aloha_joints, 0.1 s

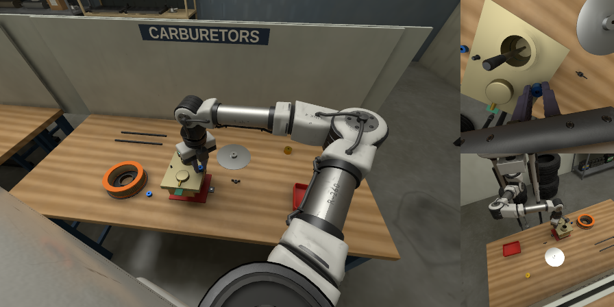R joints 15 100 -91 116 -81 84 39, 562 303 137, 0 1 -100, 88 -48 0, 17. Torso joints 648. Base. Head 26 47. Camera 242 35 639, 61 30 -73, 44 -90 0
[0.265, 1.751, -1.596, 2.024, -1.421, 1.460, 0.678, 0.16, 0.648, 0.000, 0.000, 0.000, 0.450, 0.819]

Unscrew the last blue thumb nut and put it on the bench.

[0.267, 1.725, -1.579, 2.024, -1.432, 1.487, 0.159, 0.00, 0.648, 0.000, 0.000, 0.000, 0.453, 0.819]
